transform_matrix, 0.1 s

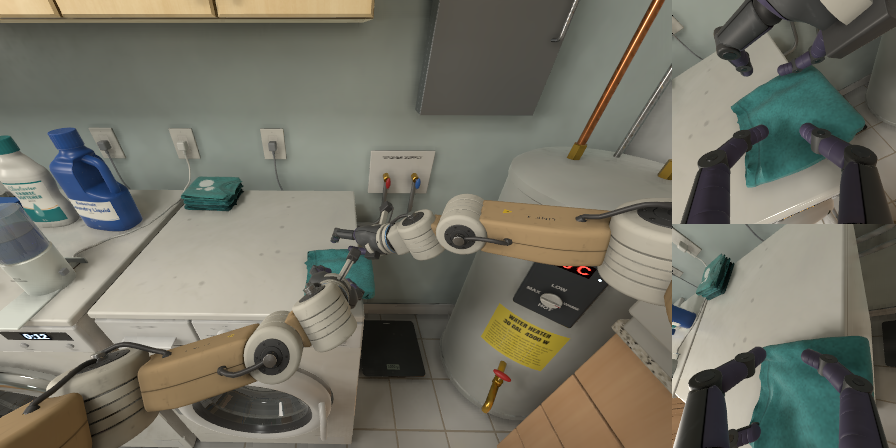R 614 -51 69, 62 51 -59, 6 -79 -62, 37, tips 0 -27 146, 0 26 146. L 522 -29 53, 81 -12 -57, -36 -87 -33, 33, tips 0 25 146, 0 -24 147. Base. Head -3 36. Camera 114 -5 492, 81 -4 -59, -5 -100 0
right matrix: 0.780 0.056 0.623 0.614 -0.350 -0.786 0.509 -0.051 0.519 -0.615 -0.594 0.069; gripper: 0.037; thumb: 0.000 -0.027 0.146; index: 0.000 0.026 0.146
left matrix: 0.456 -0.360 0.814 0.522 -0.475 -0.872 -0.119 -0.029 0.752 -0.332 -0.569 0.053; gripper: 0.033; thumb: 0.000 0.025 0.146; index: 0.000 -0.024 0.147
base: 0.000 0.000 0.000
head: -0.050 0.621

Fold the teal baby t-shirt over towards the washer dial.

right matrix: 0.768 0.052 0.639 0.616 -0.411 -0.725 0.553 -0.067 0.492 -0.687 -0.535 0.074; gripper: 0.041; thumb: 0.000 -0.030 0.146; index: 0.000 0.028 0.146
left matrix: 0.399 -0.390 0.830 0.517 -0.568 -0.815 -0.110 -0.035 0.720 -0.428 -0.547 0.061; gripper: 0.037; thumb: 0.000 0.027 0.146; index: 0.000 -0.027 0.147
